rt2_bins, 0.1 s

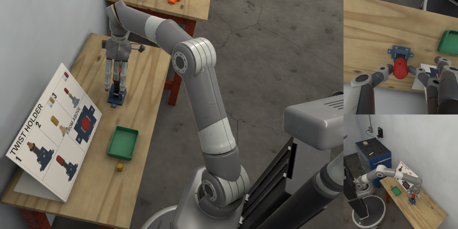R 614 -357 967, 0 0 -100, -34 94 0, 35, tips 0 -31 175, 30 95 177, 0 28 178, -30 95 176. Base. Camera 172 522 1917, 12 -63 -77, -92 -37 15

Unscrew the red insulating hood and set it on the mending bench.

0 128 128 128 128 128 90 186 128 127 128 128 128 128 128 128 128 128 128 128 128 128 128
